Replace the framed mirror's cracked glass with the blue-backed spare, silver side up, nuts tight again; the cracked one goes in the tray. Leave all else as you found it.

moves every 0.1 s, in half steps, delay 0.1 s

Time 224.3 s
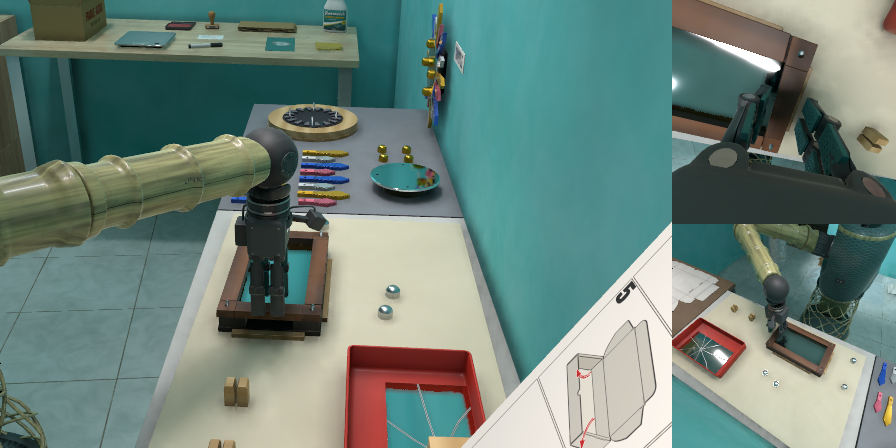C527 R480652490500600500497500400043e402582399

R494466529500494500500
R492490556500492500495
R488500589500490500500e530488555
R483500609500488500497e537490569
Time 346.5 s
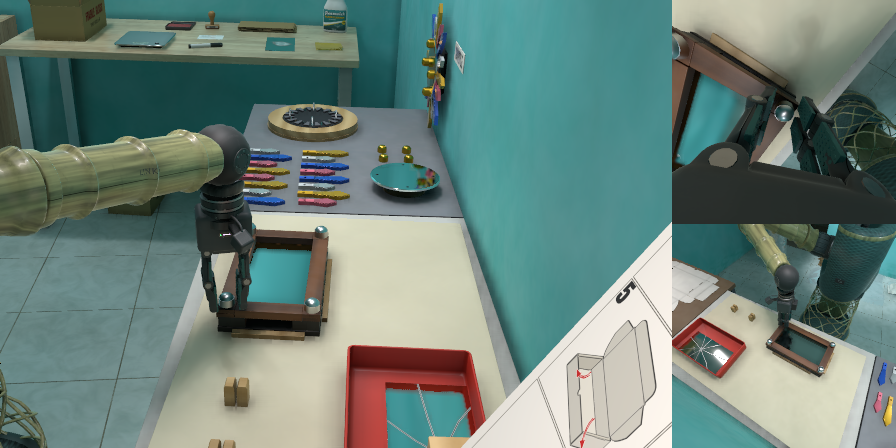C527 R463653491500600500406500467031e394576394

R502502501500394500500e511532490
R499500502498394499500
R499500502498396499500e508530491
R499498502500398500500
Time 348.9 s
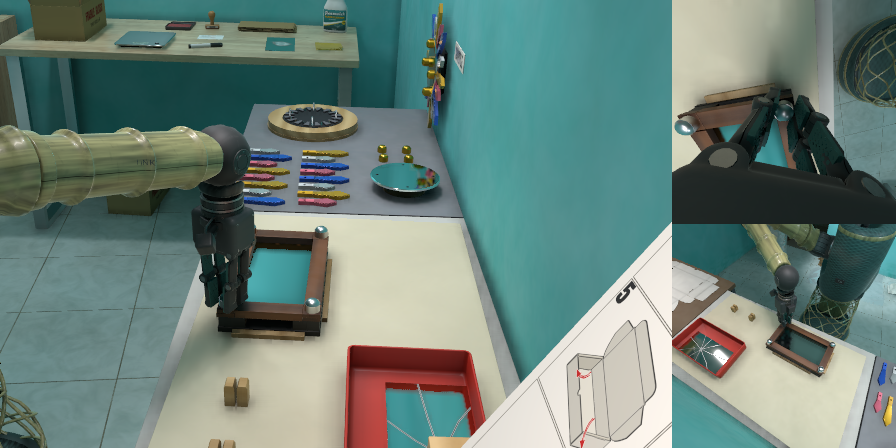C527 R463653491500600500417500556021e392569397

R499500502502604501500e488462521
R499498502500606500500e487464522
R499498502500606500500
R499498502500608500500e483454532
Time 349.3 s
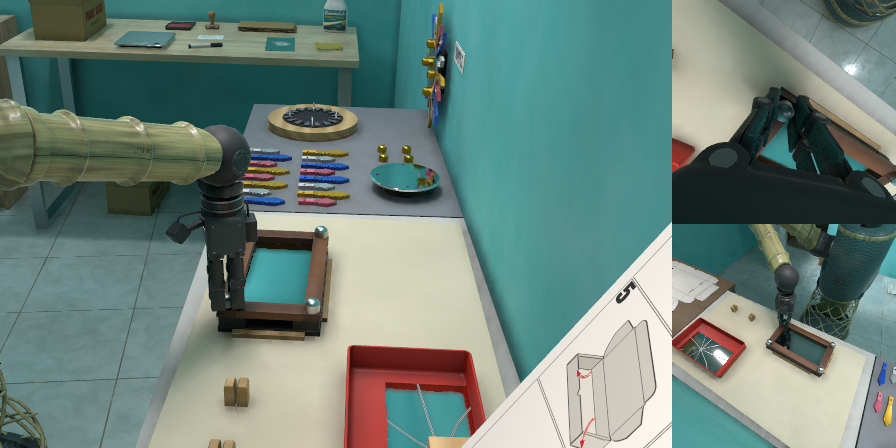C527 R463653491500600500483500599021e389561401

R501498503500610500500
R501498503500610500500e483452539
R501498503500610500500
R499498502500610500500e480450549
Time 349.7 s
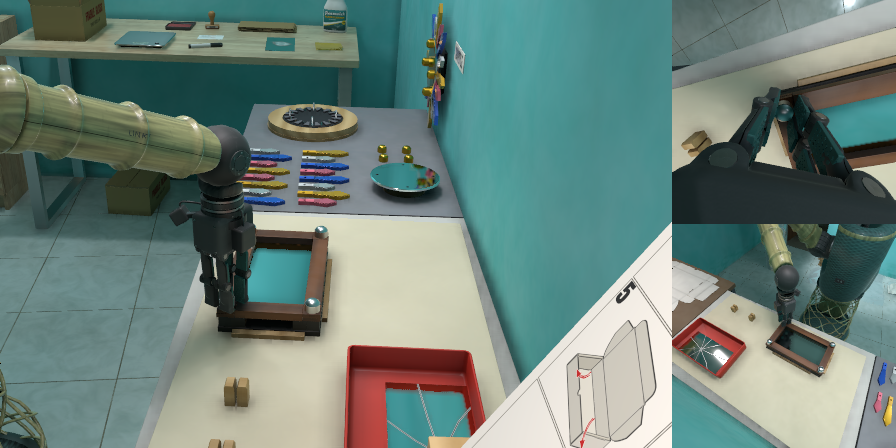C527 R463653491500600500562500578021e386551409

R499498502500608500500
R499498502500608500500e478450559
R501498503500610500500
R501498503500568500510e486468543
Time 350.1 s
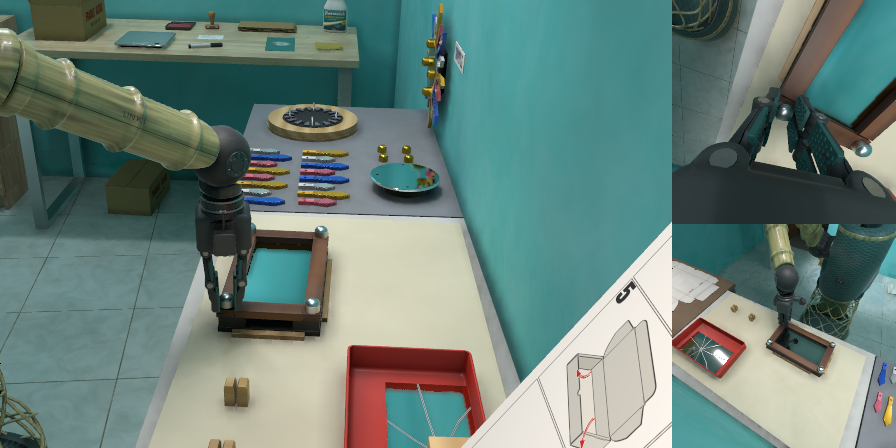C527 R463653491500600500600500507021e381540421

R501498503498480499500e505510484
R499498502498414499500
R501502498500392500500e522552436
R500500500500388500500e523558435
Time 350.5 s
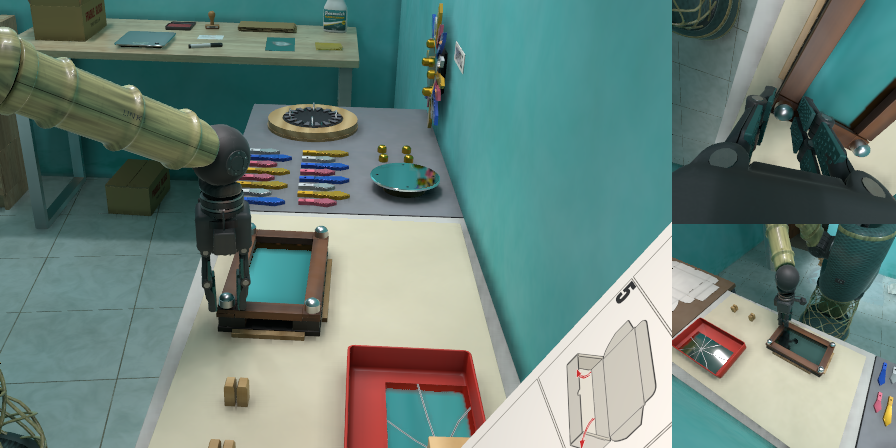C527 R463653491500600500596500529031e381539421

R500500500500390500500
R500500500500392500500e520552451
R499500502498392499500
R500502500498390499500e519550460
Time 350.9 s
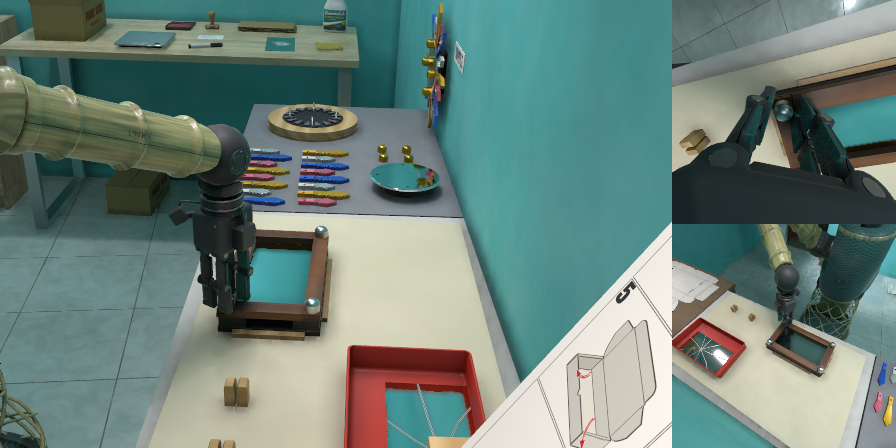C527 R463653491500600500542500591031e386551409

R499500502500390500500
R500500500499390502500e517548468
R500500500500394500500
R500500500500396500500e513542475
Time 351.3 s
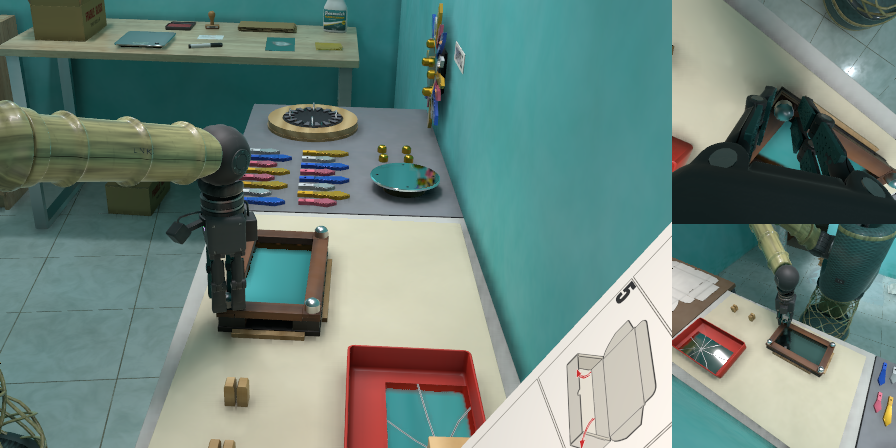C527 R463653491500600500461500592031e389562401

R499500502498398499500
R499502502498396499500e514538481
R500500500500396500500
R500500500499396502500e512536484
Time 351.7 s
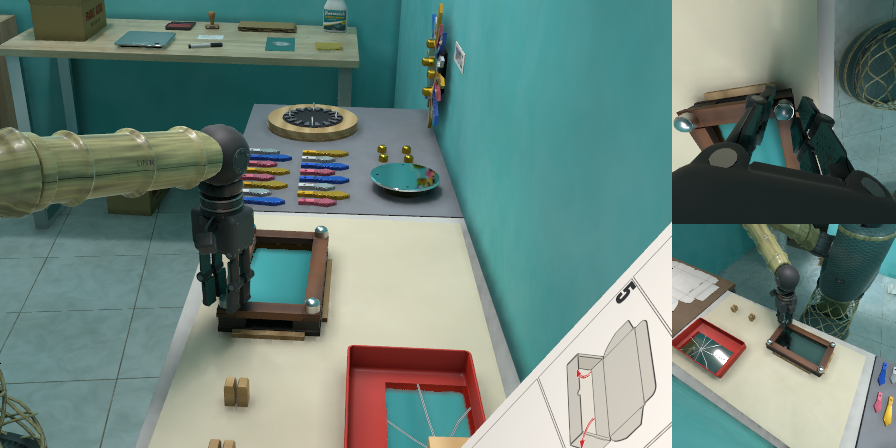C527 R463653491500600500407500537031e392570396

R499500502498394499500
R501500503500396500500e510534487
R500500500500396500500
R500502500500396500500e509530489
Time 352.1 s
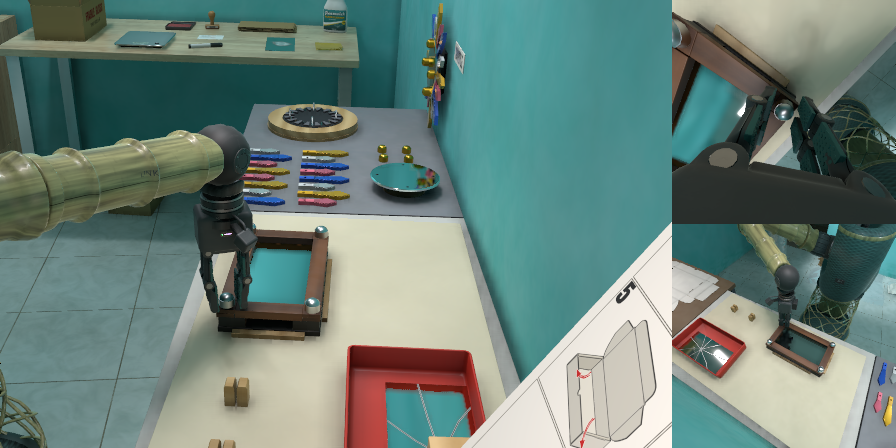C527 R463653491500600500409500459031e395578393

R499500502498394499500e511532490
R500498500498396499500
R500500500500396500500e508528491
R499500502500396500500
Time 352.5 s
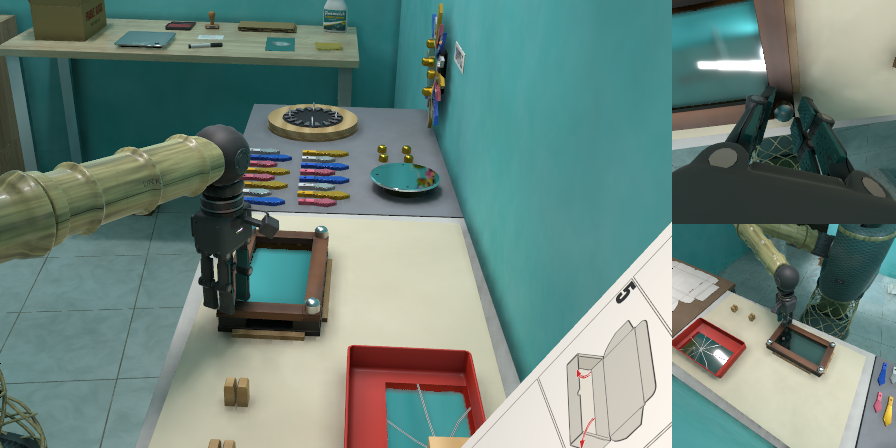C527 R463653491500600500465500406031e396584391

R500502500500396500500e509528494
R499500502497396501500
R500500500500422500500e507520497
R500498500500466500500
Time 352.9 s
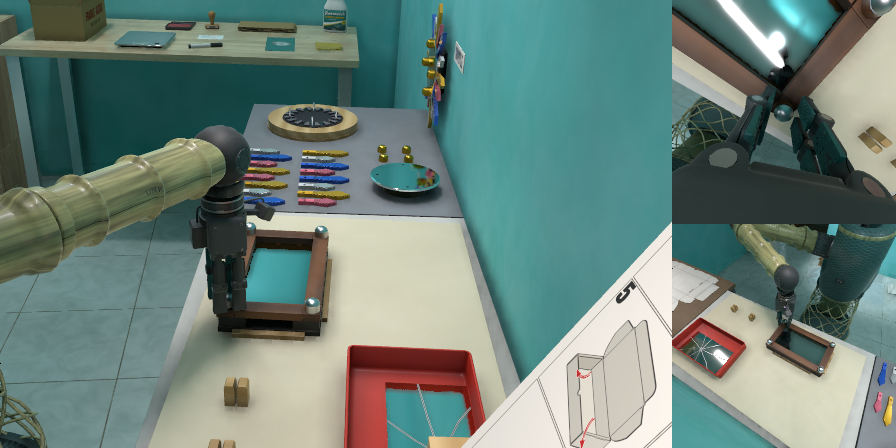C527 R463653491500600500540500409031e398589389

R500500500500492500500
hold
R499500502500502500486
R500500500500528500500
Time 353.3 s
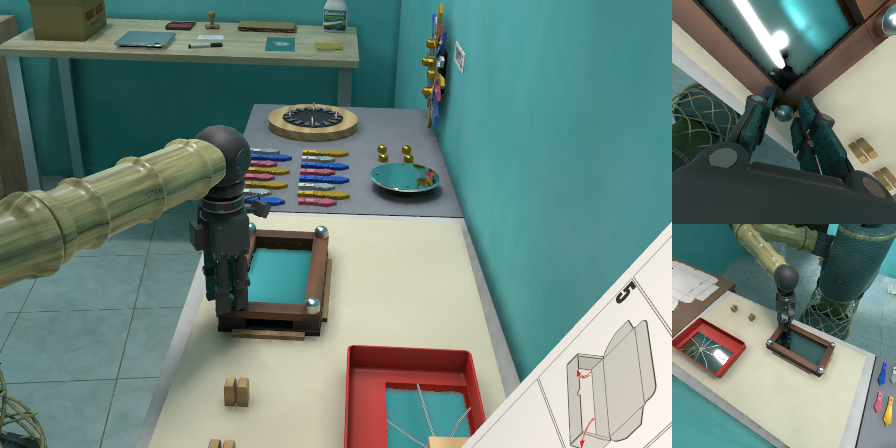C527 R463653491500600500548500412031e398591389

R500498500500570500500e495484504
R500498500500598500500
R500498500500604500500e493474508
R499498502500604500500e494478506
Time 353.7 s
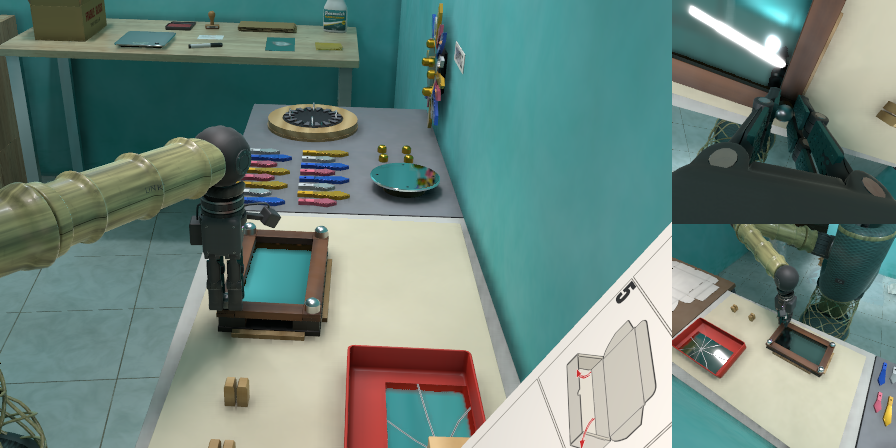C527 R463653491500600500495500400020e397587390

R499498502500604500500
R499498502500604500500e492472509
R499498502500606500500
R500498500500604500500e492472509
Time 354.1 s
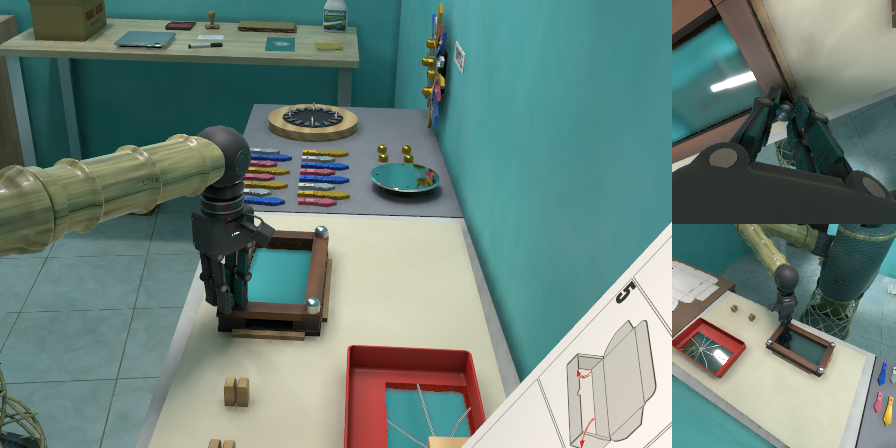C527 R463653491500600500425500434020e396582391

R500498500500604500500
R500498500500604500500e490468513
R499498502500604500500
R499498502500606500500e489468514
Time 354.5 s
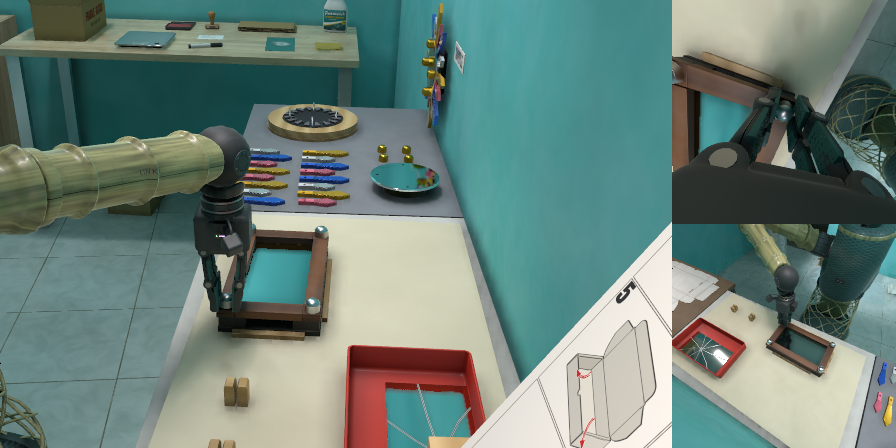C527 R463653491500600500400500507020e394575394

R499498502500604500500
R499498502500604500500e489464519
R499498502500606500500
R499498502500604500500e488462521
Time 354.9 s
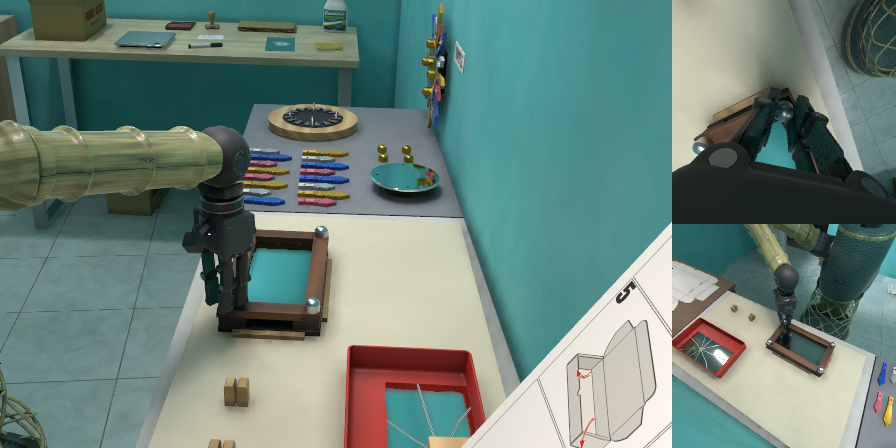C527 R463653491500600500436500577020e391567398

R499498502500604500500
R499498502500608500500e485458528
R499498502500608500500
R499498502502608501500e484454535
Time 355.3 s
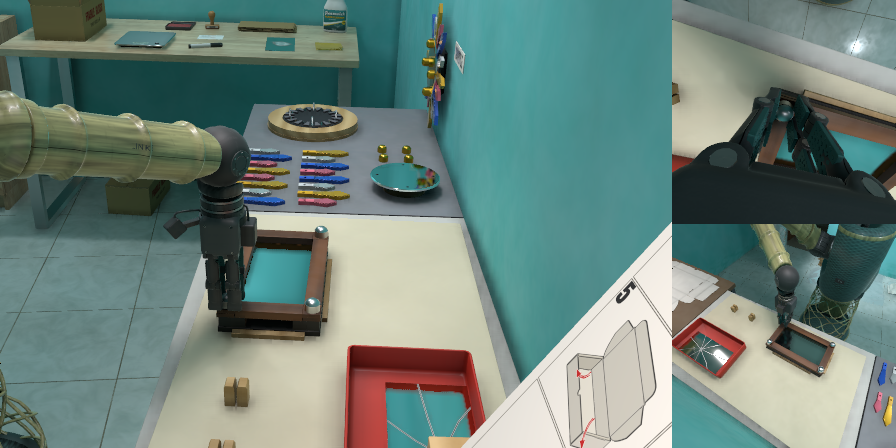C527 R463654491500600500502500600020e388558403

R499498502500612500500e483454539
R499498502500612500500
R501496503500608500500e480450549
R501496503500608500500
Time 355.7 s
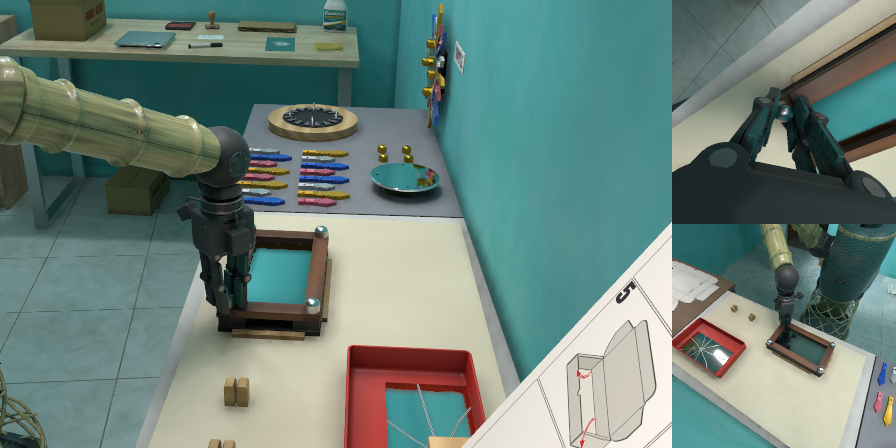C527 R463654491500600500582500557020e384548412

R501496503500608500500e478448559
R499496502500604500511
R499496502500534500500e493484519
R499496502498446499500
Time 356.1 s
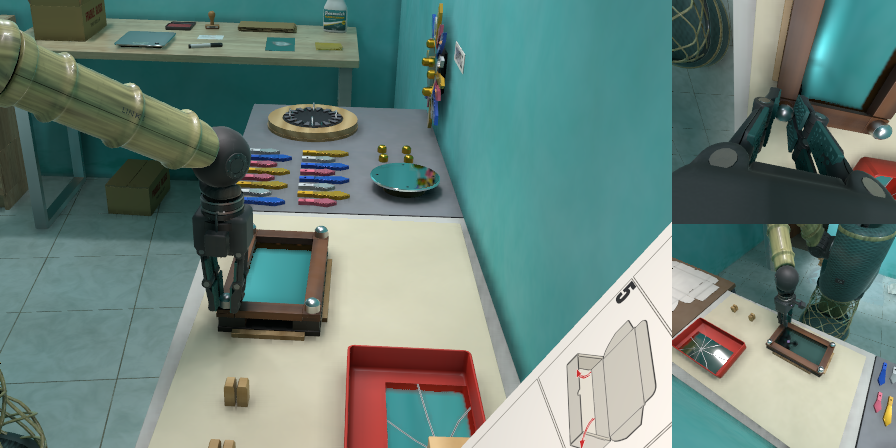C527 R463653491500600500599500487025e380537425

R502502497500400500500e520548440
R501502498500390500500e524558433
R500500500500390500500
R499500502498390499500e520552451
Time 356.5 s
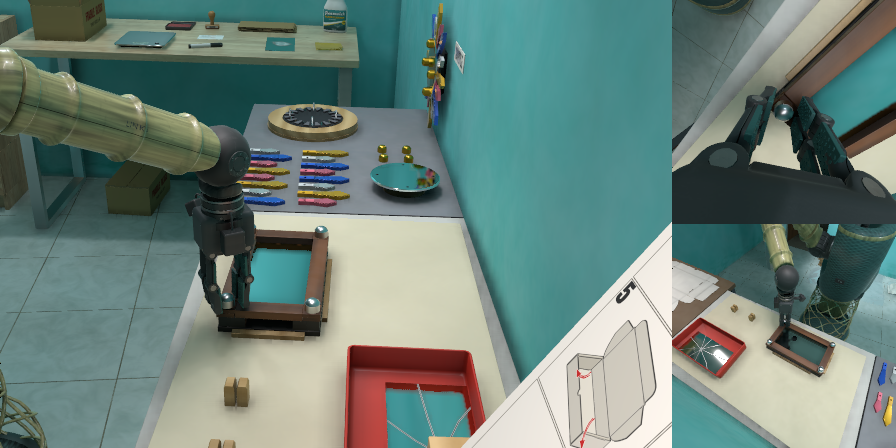C527 R463653491500600500583500556031e384545415

R499500502498392499500
R500502500500390500500e518550459
R500500500500392500500e518550462
R500500500500392500500e518548466
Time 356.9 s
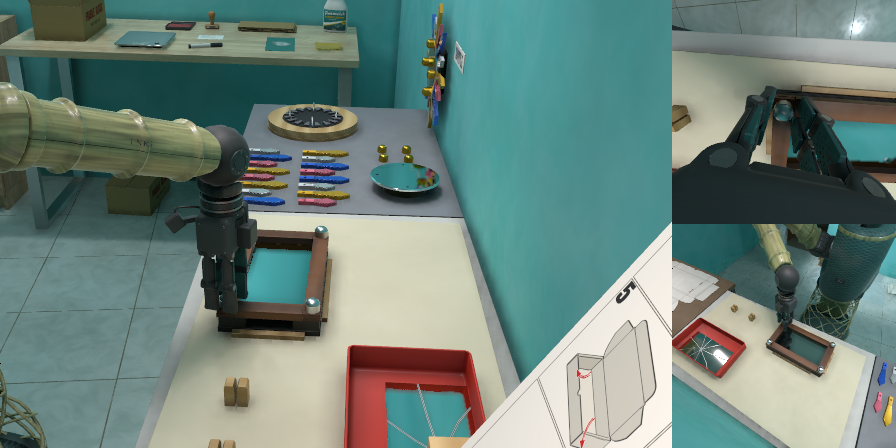C527 R463653491500600500514500599031e387556405

R500500500499392502500
R500500500498392499500e515542476
R499500502498396499500
R500500500500396500500e512540479
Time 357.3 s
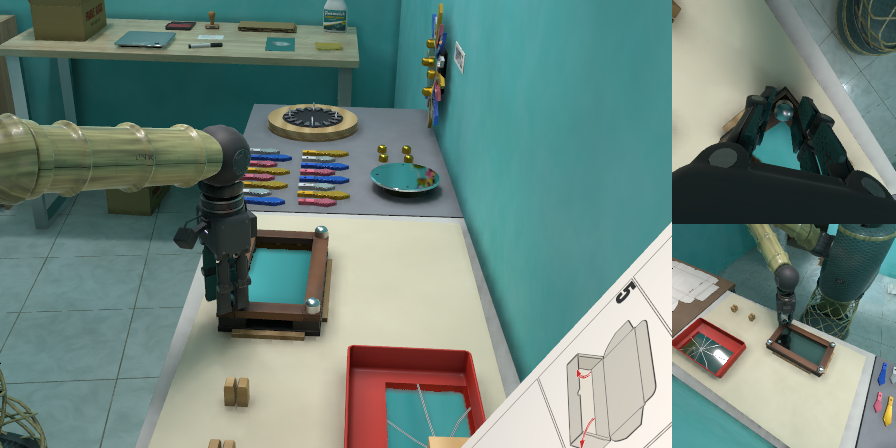C527 R463653491500600500445500584031e391566398

R501500503500396500500
R500502500500394500500e512538484
R499500502500396500500
R500500500500398500500e511534486
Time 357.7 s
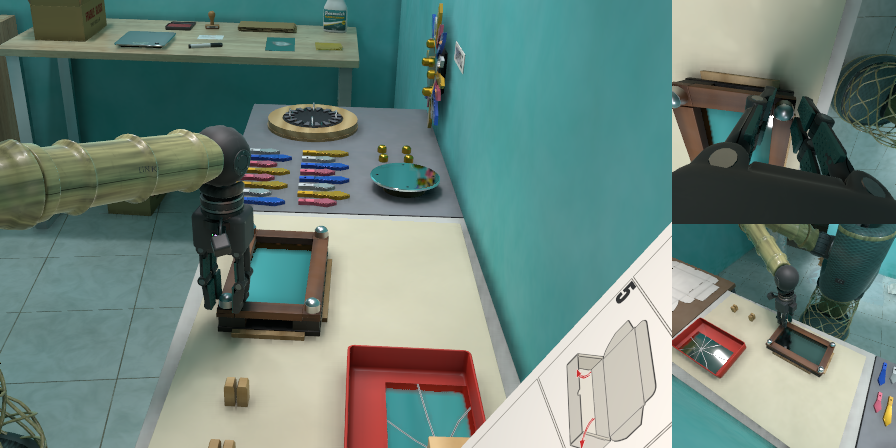C527 R463653491500600500400500509031e393574395

R500500500498396499500
R500500500498396499500e511532490
R499500502500394500500
R500500500500396500500e508530491
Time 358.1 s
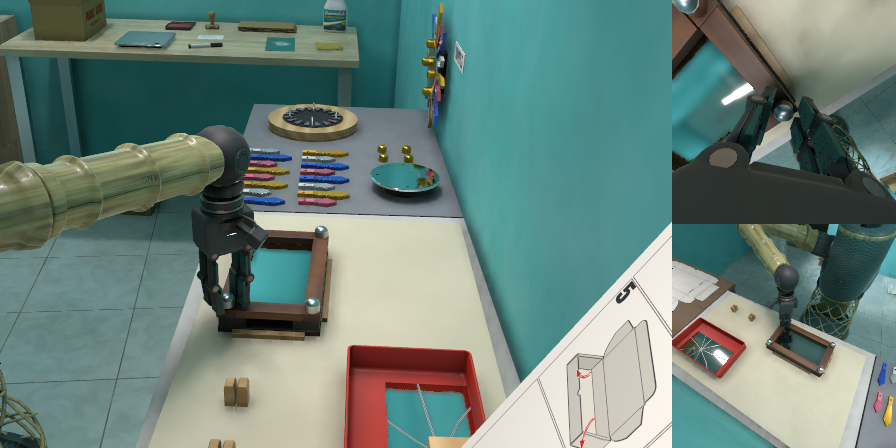C527 R463653491500600500424500435031e395581392

R500500500498396499500
R499500502500396500500e509528494
R499498502500396500500
R500500500498396499500e509526494
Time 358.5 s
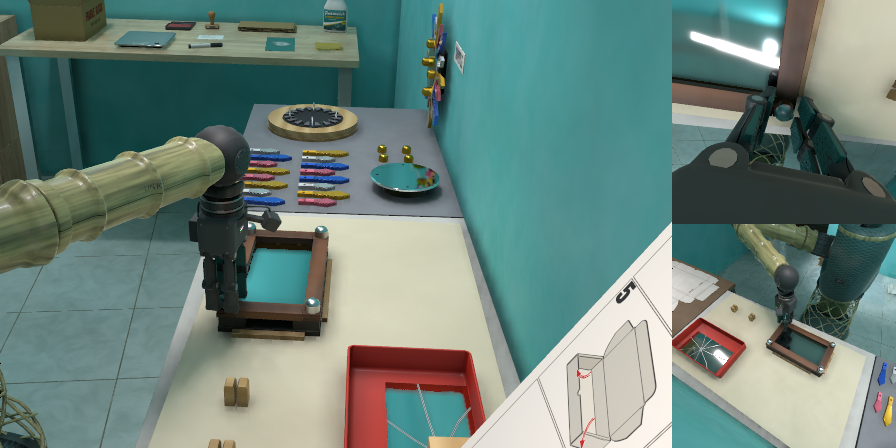C527 R463653491500600500493500400031e397587390

R499500502498404499500
R499500502499440502500
R500500500500486500486
R500500500500542500500e499496502
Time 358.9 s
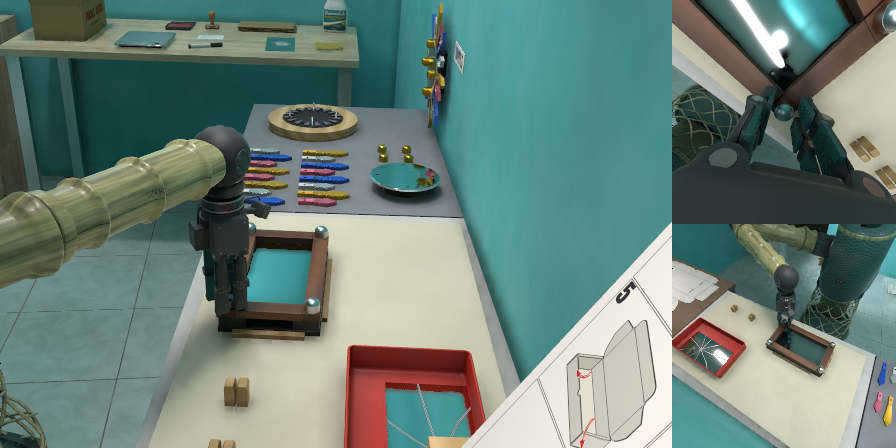C527 R463653491500600500547500412031e398591389

R500500500500584500500
R500500500500602500500e494478506
R499500502500604500500
R499500502500604500500e493474508
